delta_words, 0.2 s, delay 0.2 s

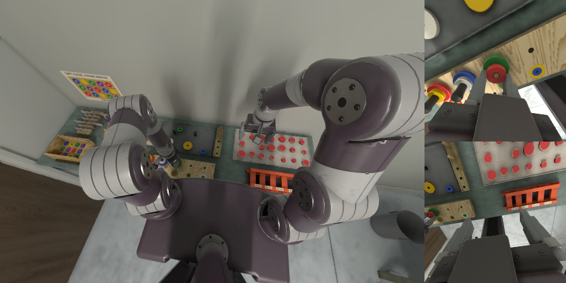R 168 555 317, 0 100 0, 99 0 -16, 94. L -209 802 305, 0 100 -1, 70 -1 -71, 35. Base. Camera 874, 0 88 48, 100 0 0

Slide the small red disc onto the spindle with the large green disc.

R right 0 tipaway 0 L down 16 tipaway 0 close 10 B500500500
